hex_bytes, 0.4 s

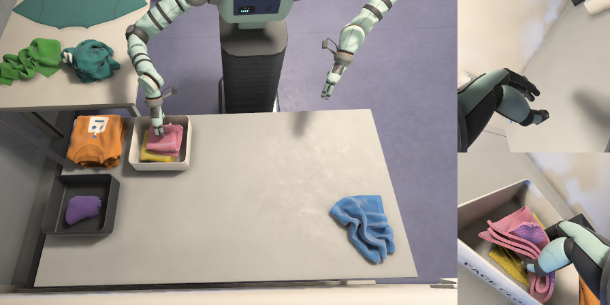R -296 974 564, 0 100 1, -3 1 -100, 16, tips 13 27 104, 18 55 105, 3 56 105. L 334 854 640, -8 98 -19, 38 21 90, 28, tips 12 -19 104, 18 -60 105, 3 -60 105. Base. Camera 1797, -3 91 42, 100 3 0

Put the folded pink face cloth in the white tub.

80F78F7478BD7FF7C9FFF7F77CA81180381580B8007F47FA800800800800800800A7A800800800800800800800800800800800800
